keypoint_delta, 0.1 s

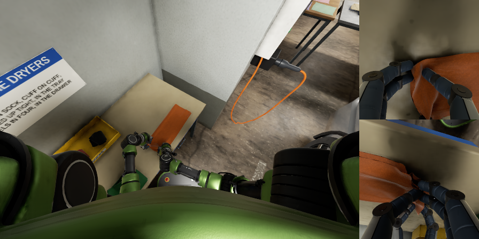R -134 928 230, -37 90 23, -29 13 -95, 0, tips 0 -5 145, 12 7 147, -12 6 147. L -231 946 278, 5 100 1, 63 -4 77, 13, tips 0 13 146, 12 -18 146, -12 -16 146. Base. Head 0 63. Camera 1784, 0 89 45, 100 0 0

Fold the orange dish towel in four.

R500500500t500522487i500481491m500481490 L502501501496499495506499508t500495500i500503500m500504500 B500500500 E500500
